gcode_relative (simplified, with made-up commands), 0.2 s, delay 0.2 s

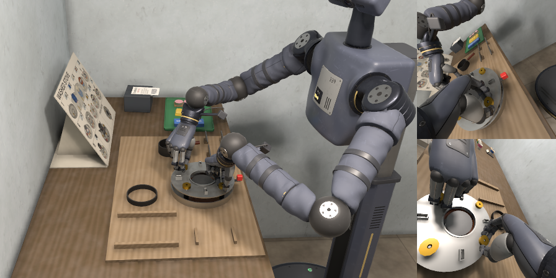R 523 -99 927, -1 -1 -100, 65 76 -1, 17, tips 13 31 124, 24 64 125, 6 62 124, -10 41 57, -22 40 52. L 427 26 927, 0 0 -100, -2 100 0, 17, tips 17 -30 124, 24 -62 125, 7 -63 125, -10 -40 59, -21 -40 54. Base. Camera 798 1145 1732, -24 -84 -48, -97 24 5

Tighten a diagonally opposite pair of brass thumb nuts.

T1 G91 G1 X0.1 Y-0.3 Z0.8 A0.3 B-0.1 C-5.9 S2.3
T1 M100 (thumb) 0.5 -1.0 0.3
T1 M100 (ring) 0.1 2.1 -1.0
T2 G91 G1 X0.0 Y0.0 Z0.0 A-0.4 B-0.1 C-4.6 S2.7
T2 M100 (thumb) -0.1 2.4 1.1
T2 M100 (middle) -0.7 -1.2 0.2
T2 M100 (ring) 0.1 -0.6 -1.5
